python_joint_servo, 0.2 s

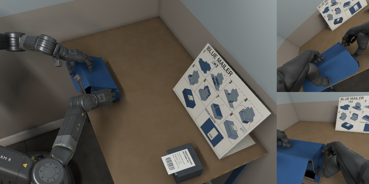R joints 59 36 -76 96 41 -43 86, 532 -25 954, 0 62 -79, 100 -5 -4, 60, tips 15 9 124, 21 84 125, 4 84 125, -13 85 122, -28 87 109. L joints 48 27 -50 113 23 -96 56, 488 100 1012, 5 -3 -100, -100 -3 -4, 70, tips 15 -4 124, 21 -89 125, 4 -89 125, -13 -89 122, -27 -91 108. Torso joints 384. Base. Camera 385 -798 1941, 25 57 -78, 92 -40 0
right.servo_j([1.023, 0.622, -1.327, 1.682, 0.714, -0.742, 1.497])
right.gripper.move(0.060)
right.move_thumb(0.015, 0.009, 0.124)
right.move_index(0.021, 0.084, 0.125)
right.move_middle(0.004, 0.084, 0.125)
right.move_ring(-0.013, 0.085, 0.122)
right.move_little(-0.028, 0.087, 0.109)
left.servo_j([0.834, 0.468, -0.873, 1.967, 0.409, -1.677, 0.986])
left.gripper.move(0.070)
left.move_thumb(0.015, -0.004, 0.124)
left.move_index(0.021, -0.089, 0.125)
left.move_middle(0.004, -0.089, 0.125)
left.move_ring(-0.013, -0.089, 0.122)
left.move_little(-0.027, -0.091, 0.108)
torso.move(0.384)
base.move(0.000, 0.000, 0.000)

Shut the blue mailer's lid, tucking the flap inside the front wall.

right.servo_j([1.012, 0.606, -1.352, 1.653, 0.680, -0.716, 1.526])
right.move_thumb(0.015, 0.010, 0.124)
right.move_middle(0.004, 0.085, 0.125)
left.servo_j([0.794, 0.497, -0.908, 2.015, 0.295, -1.615, 1.014])
left.gripper.move(0.066)
left.move_thumb(0.015, -0.007, 0.124)
left.move_index(0.021, -0.086, 0.125)
left.move_middle(0.004, -0.088, 0.125)
left.move_ring(-0.013, -0.087, 0.122)
left.move_little(-0.027, -0.090, 0.109)
